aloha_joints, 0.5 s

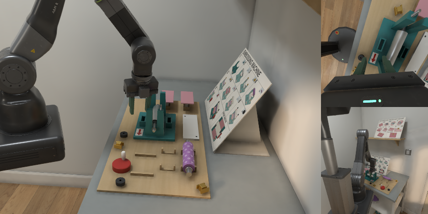R joints -1 37 106 16 38 77, 443 -19 107, 0 17 -99, 100 1 0, 46. Torso joints 504. Base. Camera 153 -971 600, 33 84 -44, 94 -35 3
[-0.015, 0.651, 1.849, 0.277, 0.658, 1.352, 0.42, 0.504, 0.000, 0.000, 0.000]

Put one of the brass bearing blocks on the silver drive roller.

[-0.015, 0.612, 1.983, 0.168, 0.589, 1.062, 0.42, 0.504, 0.000, 0.000, 0.000]
